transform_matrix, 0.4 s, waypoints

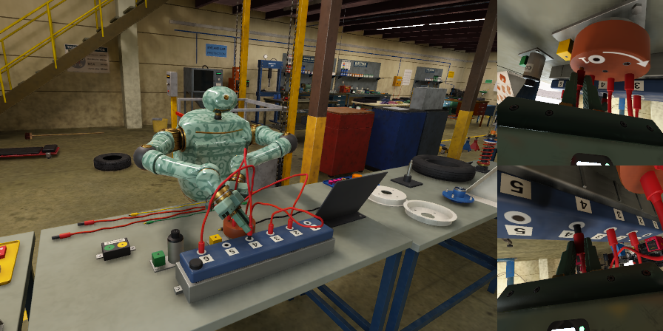R 743 -171 139, 56 45 -70, -63 77 -1, 15. L 585 -156 112, 54 -46 -70, 65 76 0, 11. Base. Camera 1465 -624 627, -81 50 -31, 50 86 6
right matrix: -0.538 -0.634 0.555 0.743 -0.450 0.773 0.446 -0.171 -0.712 -0.009 -0.702 0.139; gripper: 0.015
left matrix: -0.537 0.652 0.536 0.585 0.457 0.758 -0.465 -0.156 -0.709 -0.005 -0.705 0.112; gripper: 0.011
base: 0.000 0.000 0.000

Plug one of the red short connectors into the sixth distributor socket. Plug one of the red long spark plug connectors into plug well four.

right matrix: -0.544 -0.634 0.550 0.743 -0.451 0.773 0.445 -0.170 -0.708 -0.006 -0.706 0.130; gripper: 0.000
left matrix: -0.539 0.652 0.534 0.585 0.458 0.759 -0.463 -0.156 -0.706 -0.005 -0.708 0.106; gripper: 0.000
